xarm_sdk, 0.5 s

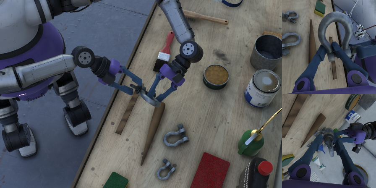R 473 342 156, 52 64 -56, 3 64 77, 37. L 533 394 128, 26 -80 -55, -51 -59 62, 16. Camera 1089 51 1273, -45 23 -86, 43 90 2
right.set_servo_cartesian([473.2, 342.4, 156.0, 126.4, 18.1, 154.2])
right.set_gripper_position(317)
left.set_servo_cartesian([532.8, 394.3, 127.8, 131.2, -33.9, -8.1])
left.set_gripper_position(138)

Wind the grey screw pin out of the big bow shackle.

right.set_servo_cartesian([472.5, 341.9, 155.9, 134.2, -36.9, 111.5])
left.set_servo_cartesian([532.1, 394.5, 129.8, 130.9, -33.9, -7.9])
left.set_gripper_position(0)
